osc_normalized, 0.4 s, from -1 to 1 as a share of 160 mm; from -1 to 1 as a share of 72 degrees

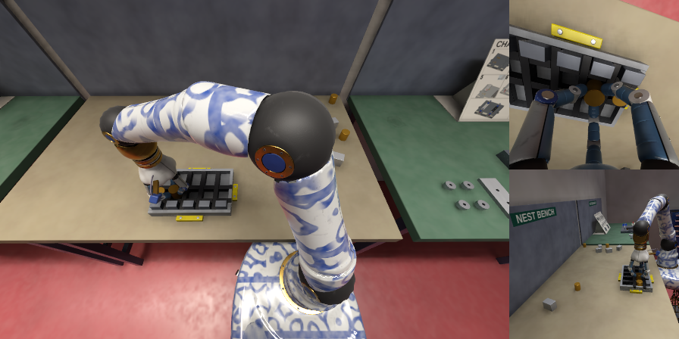R 285 395 920, 0 -2 -100, 25 97 -2, 26, tips 0 -20 146, 18 10 145, -20 11 146. Base. Head 0 55. Camera 12 151 1416, 57 0 -82, 0 -100 0

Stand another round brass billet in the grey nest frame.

[0.001, -0.002, -0.078, 0.000, 0.000, 0.000, 0.84, 0.000, -0.034, 0.017, 0.042, 0.020, 0.024, -0.046, 0.025, 0.025, 0.000, 0.000, 0.000, 0.000, 0.000]
